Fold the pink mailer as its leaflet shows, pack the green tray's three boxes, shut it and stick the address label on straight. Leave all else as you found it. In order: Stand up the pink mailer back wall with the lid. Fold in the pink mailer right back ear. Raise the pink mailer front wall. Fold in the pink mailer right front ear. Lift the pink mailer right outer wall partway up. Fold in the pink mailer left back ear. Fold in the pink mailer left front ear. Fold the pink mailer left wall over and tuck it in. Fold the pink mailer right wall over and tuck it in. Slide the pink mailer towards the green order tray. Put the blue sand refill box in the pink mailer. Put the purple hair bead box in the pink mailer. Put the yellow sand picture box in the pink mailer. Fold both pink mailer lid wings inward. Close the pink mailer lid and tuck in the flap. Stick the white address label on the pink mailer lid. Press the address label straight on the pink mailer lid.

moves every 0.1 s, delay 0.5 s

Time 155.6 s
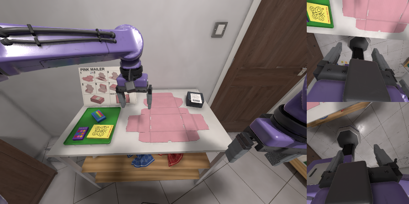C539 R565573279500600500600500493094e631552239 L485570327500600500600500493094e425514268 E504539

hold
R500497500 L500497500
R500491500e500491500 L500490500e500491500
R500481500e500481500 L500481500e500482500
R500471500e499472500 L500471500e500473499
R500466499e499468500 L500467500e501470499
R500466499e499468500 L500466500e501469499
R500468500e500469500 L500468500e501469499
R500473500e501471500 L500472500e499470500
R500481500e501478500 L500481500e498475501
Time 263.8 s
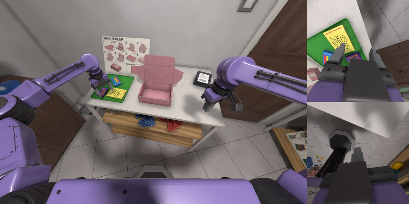C552 R564603318500600500594500535000e626551266 L422626368500600500429500429076e390566287 E500552

B500500577
B500500571
B500500565
B500500556
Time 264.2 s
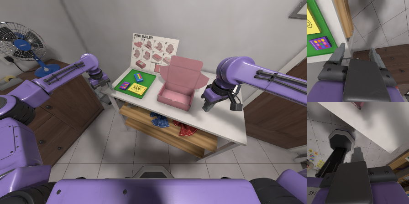C552 R564603318500600500594500535000e627551263 L421626368500600500429500429076e392566289 E500552

B500500546
R501500499 L501500500 B500500534
B500500523
R502500499 L502500501 B500500511
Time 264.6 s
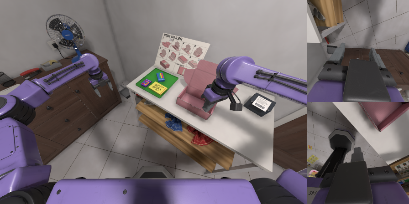C552 R564603318500600500594500535000e627551263 L422626368500600500429500429076e392566290 E500552

L503499501 B506500503
B517500500
L501500502 B532500500
B546500500
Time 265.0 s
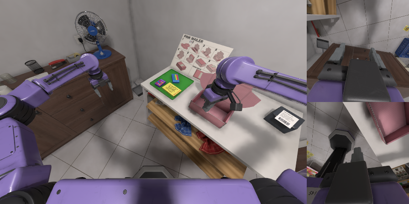C552 R564603318500600500594500535000e627551263 L422626368500600500429500429076e392566290 E500552

B556500500
B562500501
B565500501
B564500501
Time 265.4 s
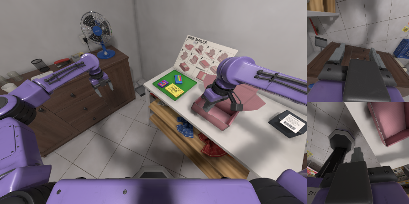C552 R564603319500600501594500535000e627551264 L422625369500600500429500429076e392566292 E500552

B557500501
B548500501
L500499498 B536500501
B521500501
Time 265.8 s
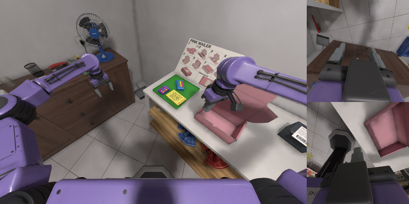C552 R564603318500600500594500535000e627551266 L422626368500600500429500429076e392566293 E500552

B507500498
B500500491
B499500480
R501500499 L501499500 B500500468
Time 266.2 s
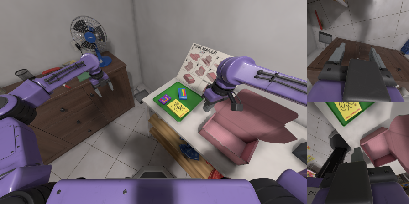C552 R564603318500600500594500535000e627551263 L422626368500600499429499429076e393566290 E500552

R502501502 L502501502 B500500457
B500500447
R502499499 L502499500 B500500439
B500500431
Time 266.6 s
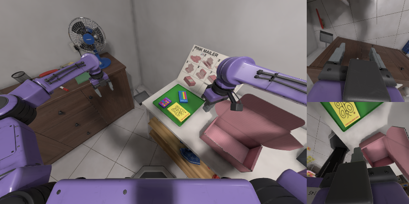C552 R564603318500600500594500535000e627551263 L422626368500600500429500429076e393566290 E500552

B500500425
L501500501 B500500420
R501501500 B500500417
R501500499 B500500416
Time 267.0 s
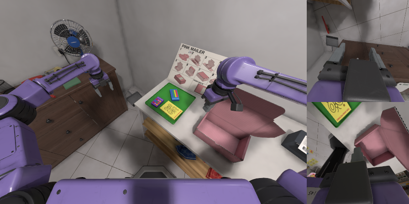C552 R565603318500600500594500535000e628551262 L422626368500600500429500429076e393566289 E500552

B500500416
B500500417
B500500420
B500500425
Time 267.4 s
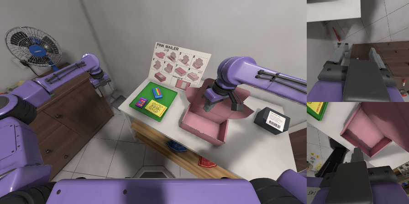C552 R565603318500600500594500535000e628551262 L423626368500600500429500429076e393566290 E500552

B500500432
R499500500 B500500439
L499500499 B500500448
B500500458
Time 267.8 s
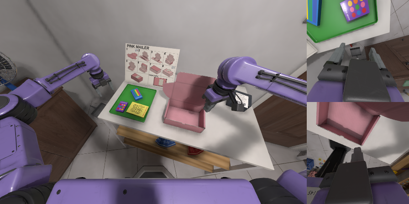C552 R565603318500600500594500535000e629551258 L423626369500600500429500429076e395566293 E500552

B500500469
L498500499 B500500481
R498499500 B500500492
L498500499
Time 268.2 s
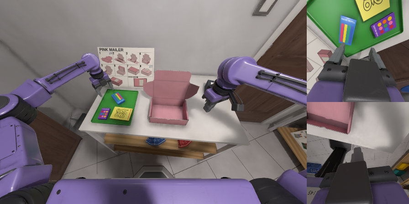C552 R565603318500600500594500535000e627551262 L423626369500600500429499429076e393566290 E500552

hold
L499500500
hold
hold
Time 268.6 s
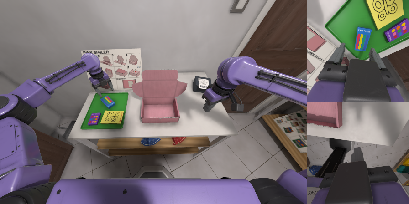C552 R565603318500600500594500535000e627551262 L422626368500600500429499429076e393566290 E500552

R513519516 L493520497500499500500
R523536530 L485540494500498500500
R525537531 L481559492500497500500
R517526521 L484564494e492525495
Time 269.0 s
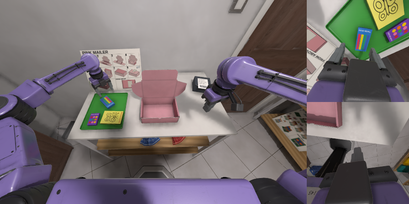C552 R565603318500600500594500535000e628551262 L422626368500600500429500429076e393566290 E500552

L489556495
L494542496
L498525498
L500513499501500500494
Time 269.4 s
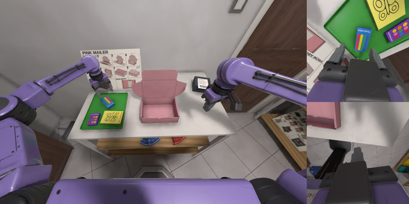C552 R567606322500600500594500535000e628552264 L421630368500600500430500429076e392568290 E500552

hold
hold
L500500500500500500494
hold
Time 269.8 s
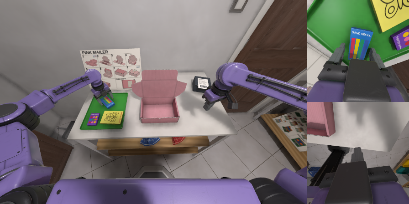C552 R571613326500600500594500535000e628554264 L416648366500600500431500427076e390574288 E500552

L500499500500500500494
hold
L500500500500500500494
hold
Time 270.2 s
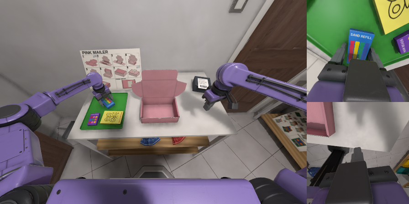C552 R571613326500600500594500535000e628555264 L416651366500600500431500427064e390575288 E500552

hold
hold
hold
hold
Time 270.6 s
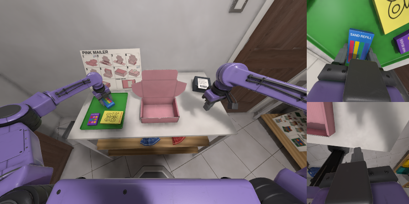C552 R571613326500600500594500535000e628555264 L416651366500600500431500427058e390575289 E500552

hold
L500495500
L500472500
L500444500e495479495
L500421500e495471494
L504414496500497500500e496470494
L522434481500482500500
L543461465499465500500
L562485455499450500500
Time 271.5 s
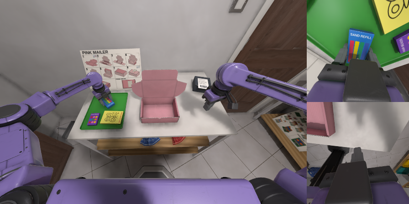C552 R571613326500600500594500535000e628555264 L416650366500600500431500427058e390575288 E500552

L572496453499441500500e503479498
R500499500500501500500 L577500459499437499500e513479508
L579502466499436499500e523478516
L580503472499435499500e532474521
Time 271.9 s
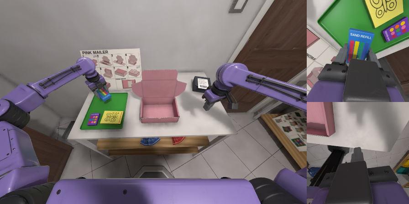C552 R571613326500600500594500535000e628555264 L418626365500600501434501425058e388566286 E500552

L580503476499435499500e540473524
L580503478500435500500e547472525
L579502480500435500500e553472524
L579502485500435500500e561472523
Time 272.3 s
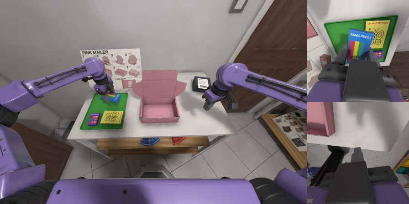C552 R571613326500600500594500535000e628555264 L437623352499600501484501401058e388559285 E500552

L579502491500435499500e568475521
L579503502500435499500e576480519
L576503510501439499500e578486515
L557502512501454500500e560493510
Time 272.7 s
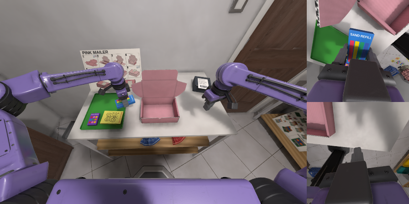C552 R571613326500600500594500534000e628554264 L461624345500600500550500413058e399551291 E500552

L535500508
hold
hold
hold
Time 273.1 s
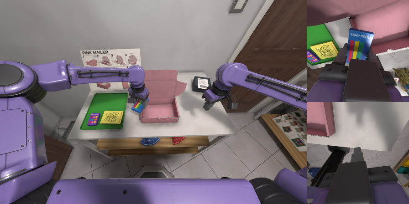C552 R571613327500600500594500534000e628554265 L485625341500600499593500464058e419544298 E500552

hold
L501500500
hold
hold
